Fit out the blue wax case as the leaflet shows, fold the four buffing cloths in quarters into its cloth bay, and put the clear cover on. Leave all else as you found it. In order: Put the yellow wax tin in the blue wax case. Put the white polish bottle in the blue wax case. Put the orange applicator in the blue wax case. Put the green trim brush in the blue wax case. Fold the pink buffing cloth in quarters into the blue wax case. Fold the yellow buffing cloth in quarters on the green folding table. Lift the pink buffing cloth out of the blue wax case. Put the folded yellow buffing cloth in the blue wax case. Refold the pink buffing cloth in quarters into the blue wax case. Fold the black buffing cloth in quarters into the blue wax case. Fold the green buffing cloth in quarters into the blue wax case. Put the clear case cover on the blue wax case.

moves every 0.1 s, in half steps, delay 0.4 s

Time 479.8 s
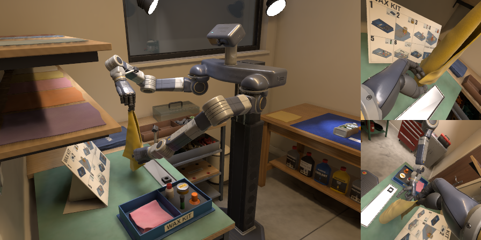C521 R437595544500600501559500419000t515544625i527548625m505549625r490543556l478541551e450582621 L448651536491550586598488517019t515470624i524436625m506437625r490460566l479461560e535576474

L502498500t499497500i499504500m500505500
Lt499497500i500504500m500505500
Lt500497500i500504500m500505500
Lt500496500i500504500m500505500
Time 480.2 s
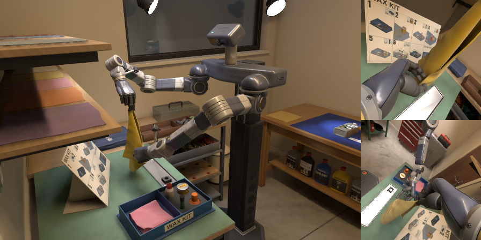C521 R437594544500600501559500419000t515544625i527548625m505549625r490543556l478541551e450582621 L448651537491550586598488517011t516467624i524440625m506442625r490460566l479461560e535576474

Lt500496500i500505500m500505500
Lt500496500i500505500m500505500
Lt500495500i500505500
Lt500494500i500505499
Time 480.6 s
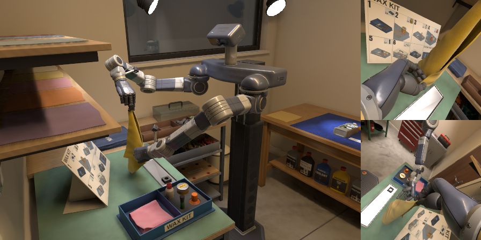C521 R437594544500600501559500419000t515544625i527548625m505549625r490543556l478541551e450582621 L448651537491550586598488517003t515464624i524445625m506448625r490460566l479461560e535576474

Lt500492500
Lt500492498i499503499m499505497
Lt501484494i497507498m498510495r500500498l500500498
Lt502475489i495511495m498514492r500500497
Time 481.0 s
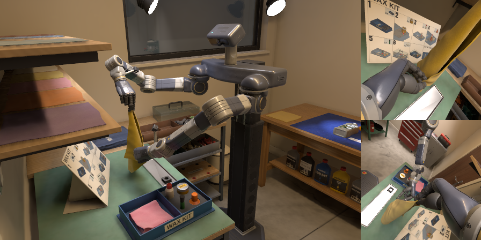C521 R437594544500600501559500419000t515544625i527548625m505549625r490543556l478541551e450582621 L448651537491550586598488517000t515463625i525450626m507450627r490460566l479461560e535576474

Lt503473488i495512495m498514492l501500497
Lr500500497l501499497
Lr500500497
Li499511495r500500497l500500498
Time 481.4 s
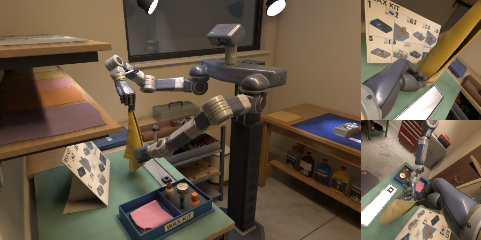C521 R437595544500600501559500419000t515544625i527548625m505549625r490543556l478541551e450582621 L448651537491550586598488517000t515461625i524452625m506452626r490460565l479461559e535576474

Lr500500497l500500498
Ll500500498
Lr500499497l500499498
Li495509496l500499498
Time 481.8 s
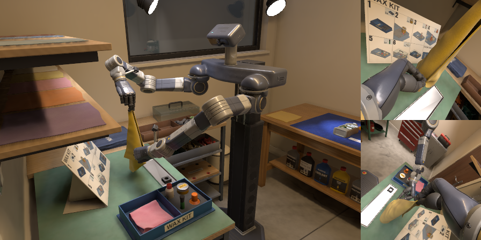C521 R437595544500600501559500419000t515544625i527548625m505549625r490543556l478541551e450582621 L448651537491550586598488517000t514459625i521452625m507453626r490460561l479460555e535576474

Ll500499498
Lr500499499
Li497510495l500499499
Li497511495r499499499
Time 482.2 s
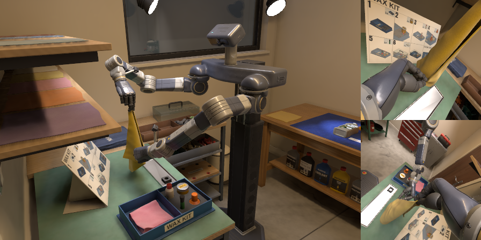C521 R437595544500600501559500419000t515544625i527548625m505549625r490543556l478541551e450582621 L448651537491550586598488517000t515459625i525453624m508453626r490459558l479460553e535576474

Lr499499499
Li495510496
Lr500499499
hold
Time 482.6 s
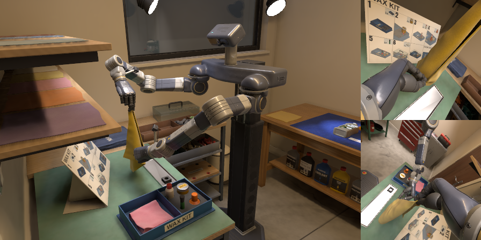C521 R437594544500600501559500419000t515544625i527548625m505549625r490543556l478541551e450582621 L448651537491550586598488517000t515458624i524453625m507453626r490458557l478458551e535576474

Li497511495
hold
hold
hold
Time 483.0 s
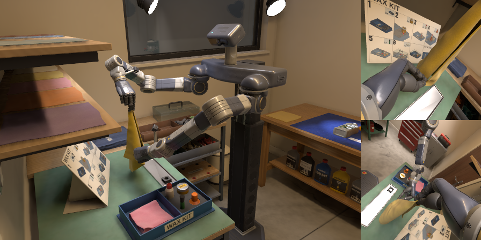C521 R437594544500600501559500419000t515544625i527548625m505549625r490543556l478541551e450582621 L448651537491550586598488517000t515458624i522452625m507453626r490457556l478458551e535576474

hold
hold
hold
hold
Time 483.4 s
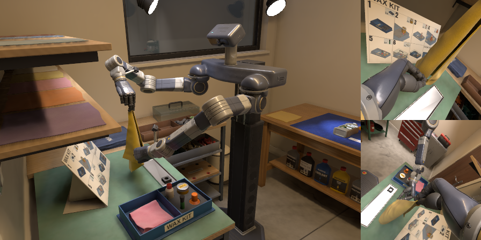C521 R437595544500600501559500419000t515544625i527548625m505549625r490543556l478541551e450582621 L448651537491550586598488517000t515459625i522452625m507453626r490457556l478458551e535576474

hold
hold
hold
hold
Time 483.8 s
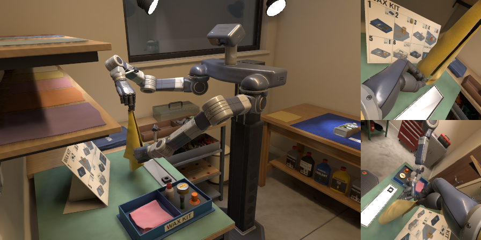C521 R437595544500600501559500419000t515544625i527548625m505549625r490543556l478541551e450582621 L448651537491550586598488517000t515459625i522452625m507453626r490457556l478458551e535576474

hold
hold
hold
hold
